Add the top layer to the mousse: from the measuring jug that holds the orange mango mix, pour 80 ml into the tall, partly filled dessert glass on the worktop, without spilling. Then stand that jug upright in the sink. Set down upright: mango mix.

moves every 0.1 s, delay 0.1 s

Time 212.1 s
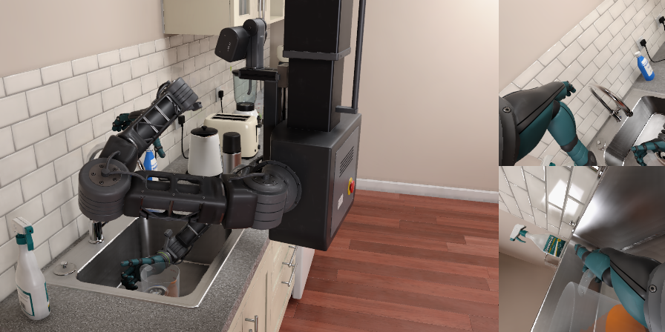C520 R415723582516489402404522482000t565596580i523579605m505582611r487576606e495663639 L424611579472595509575528440096t515537606i521371607m504369608r488369605e426602478

Rr500501500
hold
hold
hold
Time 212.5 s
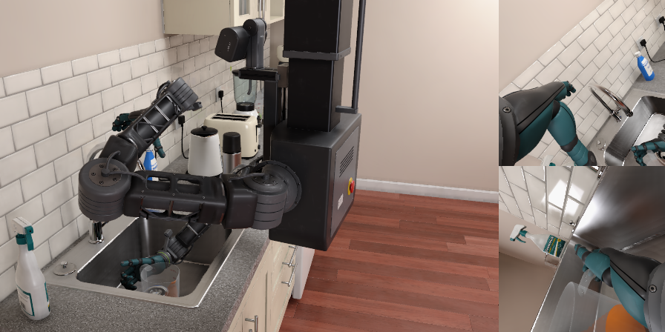C520 R415723582516489402404522482000t564596580i523580605m505584611r487578606e495663639 L424611579472595509575528440096t515537606i521371607m504369608r488369605e426602478

hold
R497497503
R493492506
R492481507
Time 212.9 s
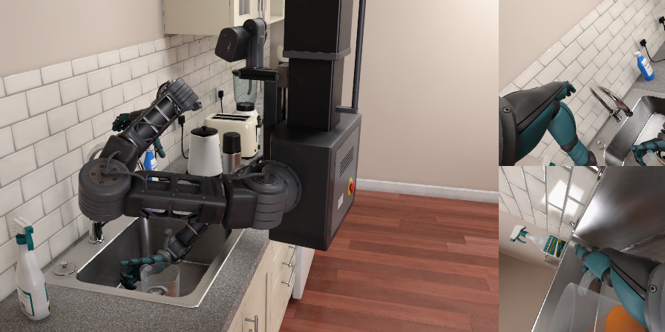C520 R415722583516489402404522482000t564596580i523580605m505584611r487578606e495663639 L424611579472595509575528440096t515537606i521371607m504369608r488369605e426602478

R495471505
R497461504
R498456503
R497456503
